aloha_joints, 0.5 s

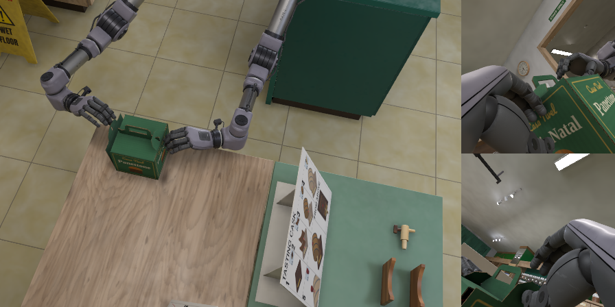R joints 42 34 46 133 -86 -88, 626 -329 180, 42 85 -31, 13 28 95, 29, tips 15 25 124, 22 69 125, 5 69 125, -13 70 122, -33 70 110. L joints 36 -15 61 84 -61 -85, 640 -130 105, 31 -83 -47, -16 44 -88, 30, tips 15 -24 124, 22 -69 125, 5 -69 125, -13 -69 122, -33 -70 109. Torso joints 399. Base. Camera 1407 112 1488, -48 -2 -87, -14 99 5
[0.635, -0.261, 1.067, 1.458, -1.072, -1.492, 0.31, 0.015, -0.024, 0.124, 0.022, -0.069, 0.125, 0.005, -0.069, 0.125, -0.013, -0.069, 0.122, -0.033, -0.070, 0.109, 0.734, 0.596, 0.805, 2.329, -1.504, -1.536, 0.30, 0.015, 0.025, 0.124, 0.022, 0.069, 0.125, 0.005, 0.069, 0.125, -0.013, 0.070, 0.122, -0.033, 0.070, 0.110, 0.399, 0.000, 0.000, 0.000]

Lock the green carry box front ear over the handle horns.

[0.635, -0.262, 1.066, 1.457, -1.072, -1.492, 0.32, 0.015, -0.024, 0.124, 0.023, -0.070, 0.126, 0.005, -0.069, 0.125, -0.013, -0.069, 0.122, -0.033, -0.071, 0.109, 0.735, 0.583, 0.818, 2.321, -1.507, -1.526, 0.31, 0.015, 0.024, 0.124, 0.023, 0.069, 0.125, 0.005, 0.069, 0.125, -0.013, 0.070, 0.122, -0.033, 0.070, 0.110, 0.399, 0.000, 0.000, 0.000]
